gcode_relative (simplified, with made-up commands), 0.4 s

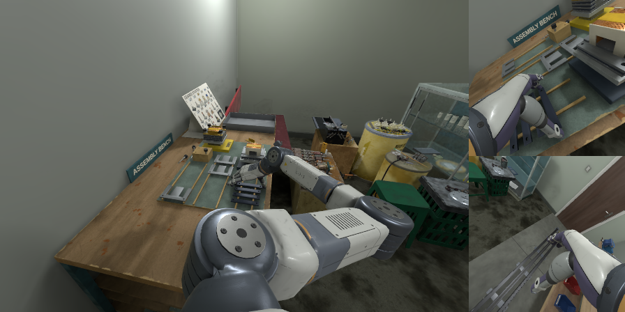R 624 1 275, 0 0 -100, 100 0 0, 96, tips 15 -12 123, 21 106 124, 4 106 125, -13 107 122, -28 104 102. L 203 719 27, 5 20 -98, 91 -41 -4, 96, tips 16 14 122, 23 -125 114, 3 -104 126, -14 -116 118, -38 -124 85. Base. Head 83 31. Camera 61 89 557, 10 85 -52, 99 -12 0

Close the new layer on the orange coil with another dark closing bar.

T2 G91 G1 X2.6 Y12.3 Z18.5
